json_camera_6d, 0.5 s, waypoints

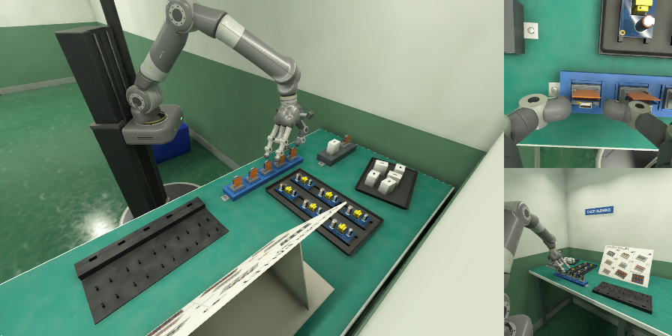R 162 -82 913, 16 89 44, -77 39 -51, 32, tips 0 -30 158, 30 117 164, 0 26 160, -30 112 167. Base. Camera 564, 0 -80 -61
{"arm": {"position": [0.162, -0.082, 0.913], "rotation": [0.622, 0.256, -0.740, -0.768, 0.388, -0.510], "gripper": 0.032, "thumb": [0.000, -0.030, 0.158], "index": [0.030, 0.117, 0.164], "middle": [0.000, 0.026, 0.160], "ring": [-0.030, 0.112, 0.167]}, "base": [0.000, 0.000, 0.000]}

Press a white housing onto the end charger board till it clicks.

{"arm": {"position": [0.162, -0.133, 0.874], "rotation": [0.621, 0.256, -0.740, -0.768, 0.388, -0.510], "gripper": 0.032, "thumb": [0.000, -0.029, 0.158], "index": [0.030, 0.125, 0.158], "middle": [0.000, 0.026, 0.160], "ring": [-0.030, 0.124, 0.157]}, "base": [0.000, 0.000, 0.000]}
